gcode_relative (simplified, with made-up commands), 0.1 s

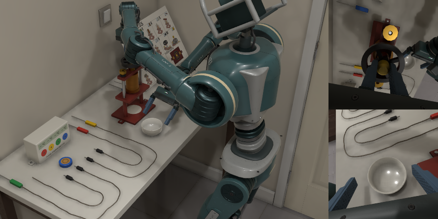R 386 -3 917, 13 75 -65, 99 -16 1, 110. L 544 -60 1130, -1 0 -100, -100 0 1, 23. Base. Camera -448 1280 2021, 43 -70 -57, -85 -52 0

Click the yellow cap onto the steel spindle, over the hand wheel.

T1 G91 G1 X1.4 Y-0.3 Z-10.9
T2 G91 G1 X0.0 Y0.0 Z0.0 A0.0 B0.0 C0.0 S35.8
